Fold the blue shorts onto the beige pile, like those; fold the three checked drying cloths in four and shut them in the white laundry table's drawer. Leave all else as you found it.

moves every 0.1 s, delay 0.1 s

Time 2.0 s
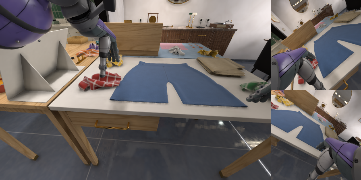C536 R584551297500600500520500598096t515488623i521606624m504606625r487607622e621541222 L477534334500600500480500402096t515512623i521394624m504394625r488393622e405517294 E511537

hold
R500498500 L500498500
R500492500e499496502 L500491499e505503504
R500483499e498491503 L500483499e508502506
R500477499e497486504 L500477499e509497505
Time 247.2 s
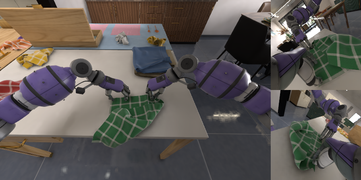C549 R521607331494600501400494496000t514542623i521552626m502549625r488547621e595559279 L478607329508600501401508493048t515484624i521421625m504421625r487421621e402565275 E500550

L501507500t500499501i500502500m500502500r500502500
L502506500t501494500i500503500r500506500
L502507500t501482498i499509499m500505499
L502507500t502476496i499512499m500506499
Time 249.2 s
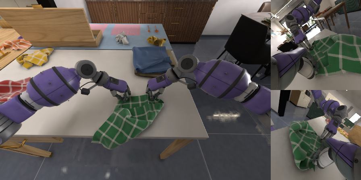C549 R521607331494600501400494496000t514542623i521552626m502549625r488547621e595559279 L482608329509600501401509493000t515451619i521445623m504445622r487443622e404566276 E500550

L502502501t504481490i499516494r500502500
L503502500t504481490r500502500
L502502500t504480489i498517493m501505498r500503500
L501502500i500518492m501506498
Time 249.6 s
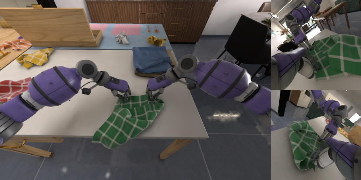C549 R521607331494600501400494496000t514542623i521552626m502549625r488547621e595559279 L483608329509600501401509493000t514450619i520445624m504447623r487445622e405566276 E500550

Li501519492
Lt505479488
L500502500t505479488m500506497r500501500
L500501500m500507497
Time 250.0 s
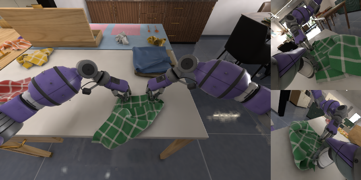C549 R521607331494600500400494496000t514542623i521552626m502549625r488547621e595559279 L483608329509600501401509493000t515448619i524447624m504447623r487447622e405566276 E500550

Lt504482489i495512494r500502500
Lt500514508i497496504m500501502r500505500
Lt500514509
Li498499502m500501502
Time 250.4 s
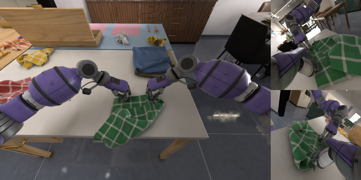C549 R521607331494600500400494496000t514542623i521552626m502549625r488547621e595559279 L483608329509600501401509493000t515443617i523452623m504449623r487450622e405566276 E500550

Lt501509506i499503500m501504501
Lt501508504m501503500
Lt503498498i498511496m501505498
Lt504482490i496522490m501511494
